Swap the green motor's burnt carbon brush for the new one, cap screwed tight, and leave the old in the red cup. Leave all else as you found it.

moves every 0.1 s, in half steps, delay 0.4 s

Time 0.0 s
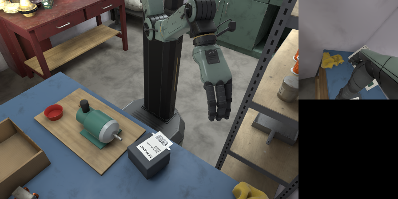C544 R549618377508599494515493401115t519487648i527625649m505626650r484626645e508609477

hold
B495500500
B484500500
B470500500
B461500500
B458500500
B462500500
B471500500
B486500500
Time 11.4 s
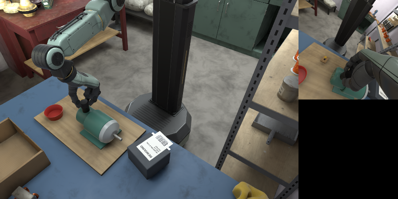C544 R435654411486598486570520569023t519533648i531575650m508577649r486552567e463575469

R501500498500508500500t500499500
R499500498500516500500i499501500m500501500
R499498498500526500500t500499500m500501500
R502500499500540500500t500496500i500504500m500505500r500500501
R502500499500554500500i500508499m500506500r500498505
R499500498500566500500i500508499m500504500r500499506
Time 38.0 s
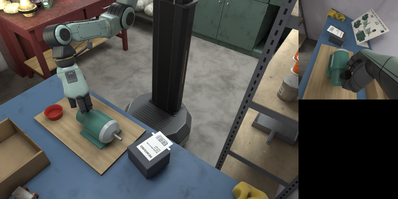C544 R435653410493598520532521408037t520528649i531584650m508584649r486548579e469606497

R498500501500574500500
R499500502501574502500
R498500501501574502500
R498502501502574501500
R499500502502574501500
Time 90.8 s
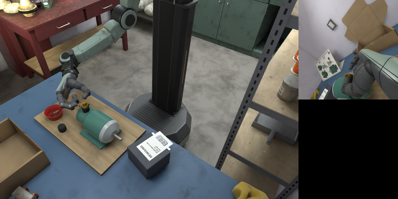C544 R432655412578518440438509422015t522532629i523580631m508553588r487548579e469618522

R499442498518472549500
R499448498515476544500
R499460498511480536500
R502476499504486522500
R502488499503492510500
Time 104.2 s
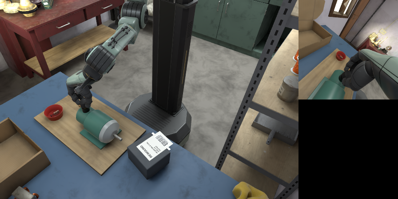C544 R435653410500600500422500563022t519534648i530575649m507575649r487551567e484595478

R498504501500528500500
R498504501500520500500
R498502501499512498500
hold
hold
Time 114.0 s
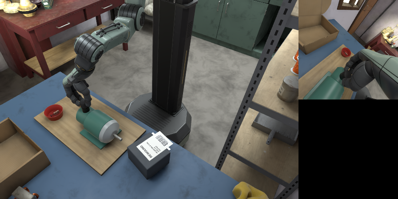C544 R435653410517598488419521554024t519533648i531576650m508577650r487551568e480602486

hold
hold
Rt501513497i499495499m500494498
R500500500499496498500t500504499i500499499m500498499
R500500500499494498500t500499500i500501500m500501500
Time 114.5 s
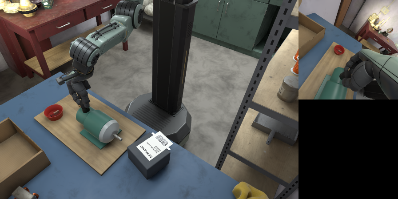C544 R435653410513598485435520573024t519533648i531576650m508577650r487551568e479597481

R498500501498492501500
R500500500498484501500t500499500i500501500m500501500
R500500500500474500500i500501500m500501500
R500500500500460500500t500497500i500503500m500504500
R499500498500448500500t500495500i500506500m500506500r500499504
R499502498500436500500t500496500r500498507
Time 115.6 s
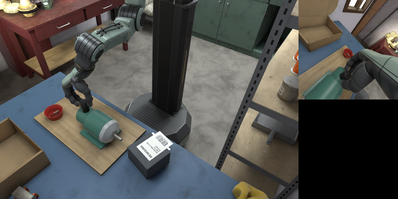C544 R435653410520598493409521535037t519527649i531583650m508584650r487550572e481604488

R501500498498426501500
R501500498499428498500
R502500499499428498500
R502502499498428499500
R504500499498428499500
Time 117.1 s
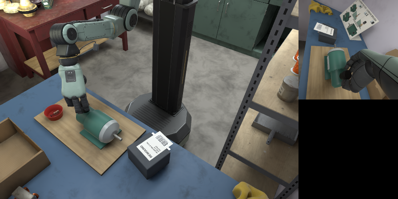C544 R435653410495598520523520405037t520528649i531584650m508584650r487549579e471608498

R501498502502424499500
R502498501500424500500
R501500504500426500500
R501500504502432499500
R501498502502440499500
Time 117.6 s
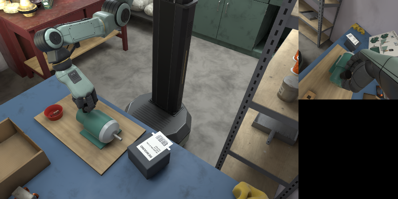C544 R435653410483598511581521446037t520528649i531584650m508584650r487549579e463598489

R501498502500454500500
R500498500500472500500
R498498501500488500500
hold
hold
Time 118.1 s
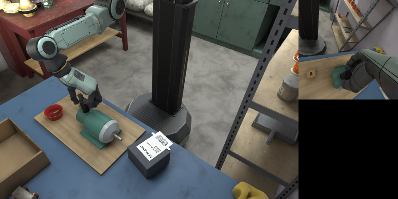C544 R435653411480598498597520509037t520528649i531584650m508584650r487549579e461585478

hold
Rt500502500i499499500m500498500
R500502500501502502500t500505500i499496500m500495500
R500500500501504502500m500495500
Rt500504500i500496500m501495500
R501500502500504500500t500504500i500496500m501494500
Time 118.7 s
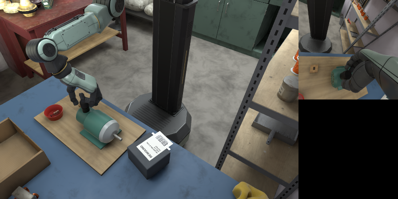C544 R435653410480598495595520522037t520528649i531584650m508584650r487549579e461583476

Rt500499500i500496500m500499499
R500500500500508500500t500501500i501500500m500498499
R499500498499518498500t501508498i500498499m499495498r500500499
R499500498499532498500t501516496i499495498m500492497r500500496
R499500498500548500500t501512497i499496499m500494498
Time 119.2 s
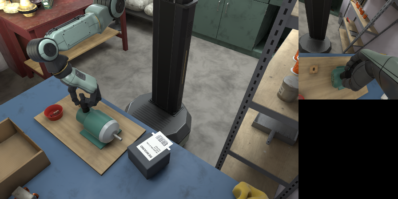C544 R436653411479598496596521519027t519532649i530579650m509579651r487549579e461583476

R499500498500564500500t501512497i499495499m500493498r500500496
R499500498500572500500t501514497m499492498r500500497
R499500498500576500500t502516496i499494498m499491497r500500497
R498500499498578501500t502518495i499493498m500490496r500501497
R498500499499578502500t502518495i499492498m500490496r500501497
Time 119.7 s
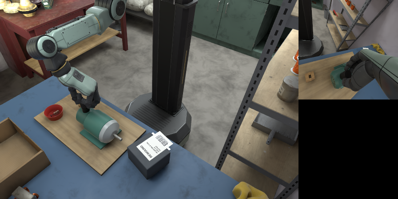C544 R435653410480598503597521488025t520534648i531578650m508578650r487549576e461588480

R498500499501578502500r500501497
R498500499500576500500t501518495r500501497
R498500499500576500500
R498500499501576502500
R498500499501574502500r500501499
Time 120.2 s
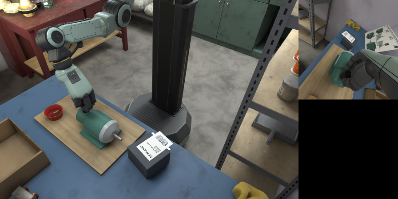C544 R435653410487598516563521425024t520534648i531578650m508578650r487550571e465601491

R498500501501574502500
R496500501500574500500
R496500501500574500500
R496500501502574501500
R498500501502572501500
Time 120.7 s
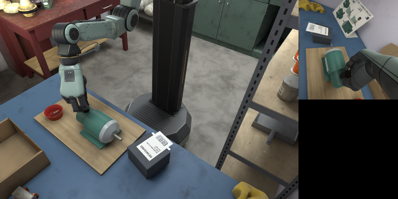C544 R435653410501598521497521402024t520534648i531578650m508578650r487551568e472609500

R496500501500572500500
R497500503500574500500
R499500502502574499500
R499500502502574499500
R499500502502576499500
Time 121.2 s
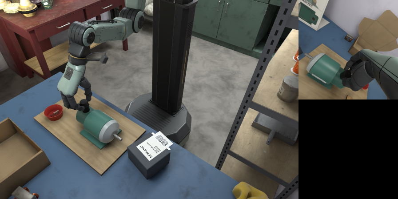C544 R435653410514598515433521429024t520534648i531577650m508578650r487551568e479613502

R499500502502578499500
R499500502502578499500
R499500502502576499500
R499500502502576499500
R499500504500572500500
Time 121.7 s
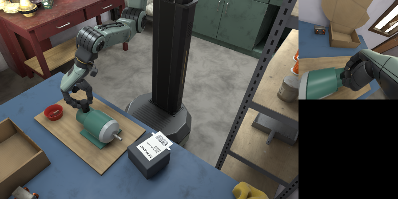C544 R435653410521598501403521492024t520534649i531577650m508578650r487551568e482610496

R499500504499562498500
R499500502501548498500
R499500502501530498500
R499498502499514498500
hold
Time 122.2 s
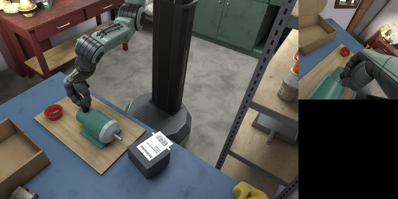C544 R435653410516598487421520558024t520534649i531577650m508577650r487551568e481602485

hold
R498500501t501514496i499495498m500494498
R498500501499496498500t500505499i500498499m500498499
R498500501499494498500t500499500i500501500m500501500
R498500501499492498500
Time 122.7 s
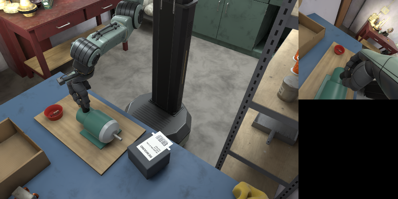C544 R435653410513598485434520573024t519534649i531577650m508577650r487551568e479597481

R498500501500484500500i500501500m500501500
R500500500500474500500t500500499i500501500m500501500
R500500500500460500500t500498500i500503500m500503500
R499500498500446500500t500496500i500505500m500505500r500499503
R499500498500434500500t500496500r500498507
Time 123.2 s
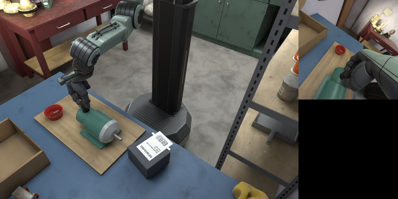C544 R435653410515598485431521569028t519531649i531578649m508579650r487551568e479598481

R499500498498428501500t500498500m500503500r500497508
R499500498498426501500i500501501r500499507
R499500498500424500500t500501500r500499505
R501500498500424500500i500501500r500500503
R501500498498424499500r500500502
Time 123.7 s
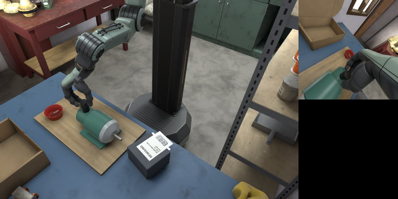C544 R435653410520598495406521528037t519527649i531583649m508583650r487549573e481604488

R501500498498426499500
R503500497500428500500
R503502497500428500500
R501500498499428498500
R502500499499428498500
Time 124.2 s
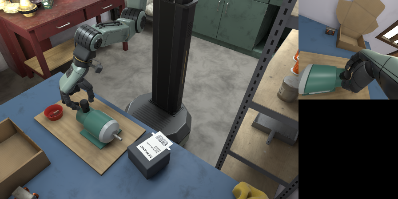C544 R435653410519598509412521457037t520528649i531584650m508584650r487548579e481611498

R502500499498428499500
R504500499498428499500
R502500501499428498500
R502500501502426499500
R502500499500426500500
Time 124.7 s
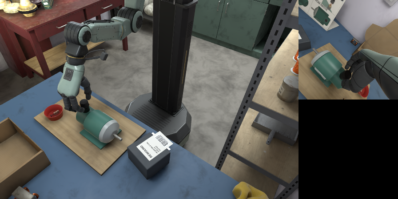C544 R435653410508598520461521410037t520528649i531584650m508584650r487549580e477612501

R504500501499424498500
R503498503501424498500
R501498502501424498500
R502500501499424498500
R502500501500424500500
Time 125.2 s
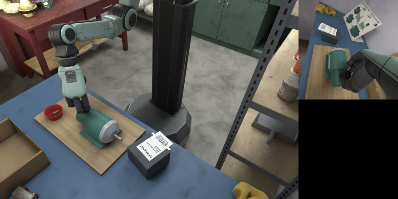C544 R435653410493598520530521407037t520528649i531584650m508584650r487549580e471608498

R503498503500424500500
R501498504502424499500
R501498502502426499500
R501498502500432500500
R499500502500440500500
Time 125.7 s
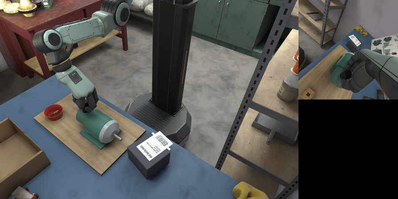C544 R435653410482598510585521452037t520528649i531584650m508584650r487549580e464598489

R501500502500456500500
R500498500500472500500
R499498502502486499500
hold
hold
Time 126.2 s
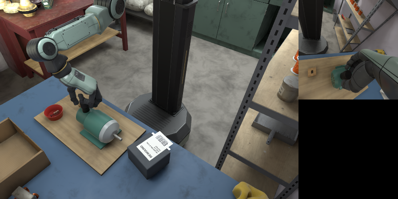C544 R435653410480598497597521513037t520528649i531584650m508584650r487549580e461585478

R500500500i500501500
Rt500504500i500497500m500496500
R500500500501502502500t500505500i500496500m500495500
R500500500501504502500m500495500
R500500500500504500500t500504500i500496500m500495500
R500500500500504500500t500499500i500496500m500499500
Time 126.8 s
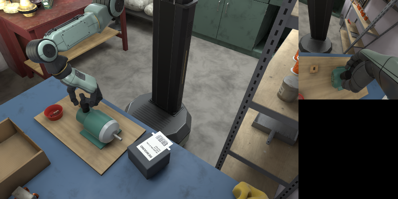C544 R435653411480598495595520522037t520528649i531585650m508584650r487549580e460582476

R500500500500504500500i500496500
R500500500500508500500i500496500
R500500500500516500500t500504499i499499500m500497499
R499500498498532501500t501511498i499497499m500494498r500500497
R499500498498548501500t501515496i499495498m500493497r500500496
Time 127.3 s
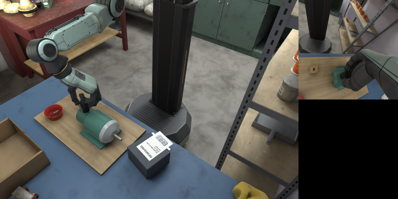C544 R435653411479598496596521519028t520532649i531578650m508580650r487549580e461583476

R499500496500564500500t501513497
R499500496500574500500t501513497i499494498m500492497r500500497
R499500496498576501500t501515496i499493498m499491497r500500497
R499500496498578501500t501517496i498492498m499490497r500500497
R497500497498578501500i498491498r500501497
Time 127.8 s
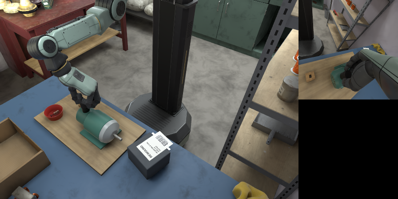C544 R435653411479598503597521489025t520534648i531577650m508579650r487549576e461588480

R497500497500576500500t501518495r500501497
R497500497500576500500r500501497
R497500497500578500500
R496500499501576502500r500501497
R496500499501574502500
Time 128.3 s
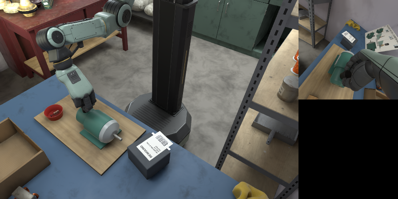C544 R436653410487598516563521425024t520534648i531577650m508578650r487549572e465601491

R496500499501574502500
R496500499500574500500
R496500501500574500500
R496500501501574502500
R496500501502572501500t499518495r500501500
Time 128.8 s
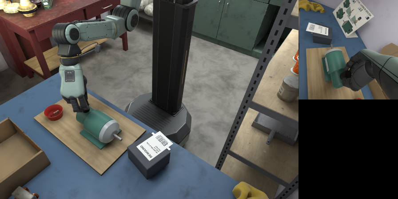C544 R435653410501598521496521402024t520534648i531577650m508578650r487551568e472609500

R497500503502572499500
R495500504500574500500
R497500503502574501500
R497500505502574499500
R497500505502576499500
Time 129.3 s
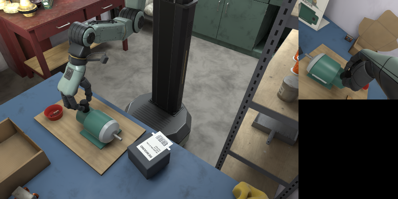C544 R435653410515598515433521429024t520534648i530577650m508578650r487551567e479613502

R497500505502578499500
R498500507502578499500
R500500506502576499500
R500500506502576499500
R502500506502572499500
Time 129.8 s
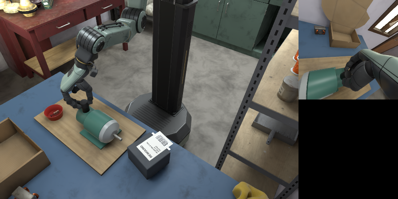C544 R435653410521598501403521492024t519534649i530576650m508578650r487552567e482610496

R502500506501562498500
R501500504499546498500
R501500504499530498500
R501500504501514498500
R501500502501504498500
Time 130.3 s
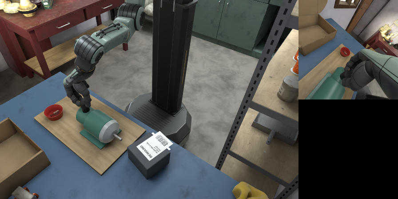C544 R435653410516598487421520558024t519533649i530576650m508578650r487552567e480601485

hold
hold
Rt500509498i500496499m500496499
R501500502499496498500t500501500i500499500m500499500
R501500502500494500500t500499500i500501500m500501500
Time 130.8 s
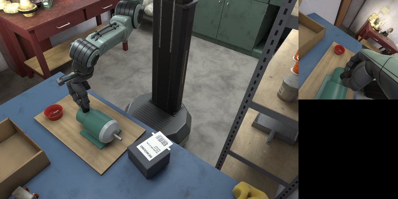C544 R435653410514598485435520573024t519533649i530576650m508578650r487552567e479597481

R501500502500490500500
R500500500499484498500t500500499i500501500m500502500
R500500500499474498500i500502500
R500500500498460501500t500496500i500506500m500505500r500500501
R499500498498446501500t500496500i500506500r500498505
R499500498500434500500r500497508
